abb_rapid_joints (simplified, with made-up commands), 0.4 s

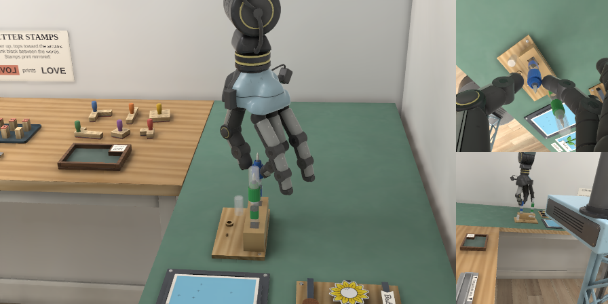R joints -23 39 -12 106 11 36 54, 692 154 131, 1 -1 -100, 66 -75 2, 25, tips 0 -24 176, 30 95 176, 0 24 178, -30 95 176. Torso joints 529. Camera 572 -835 630, 7 90 -43, 100 -9 -3
MoveAbsJ [-23.1,38.7,-11.8,105.8,11.2,36.1,53.8], v10, fine, tool0;
g_MoveTo 25.0;
Set_thumb [0.0,-23.8,175.7];
Set_index [30.3,94.6,176.4];
Set_middle [0.0,24.4,178.0];
Set_ring [-30.3,95.1,176.3];
Set_torso [529.5];

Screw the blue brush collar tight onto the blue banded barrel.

MoveAbsJ [-13.3,38.1,0.6,105.5,-0.9,35.9,16.7], v150, fine, tool0;
g_MoveTo 27.7;
Set_thumb [0.0,-26.8,175.7];
Set_index [30.3,122.2,159.0];
Set_middle [0.0,24.8,178.0];
Set_ring [-30.3,118.9,162.2];
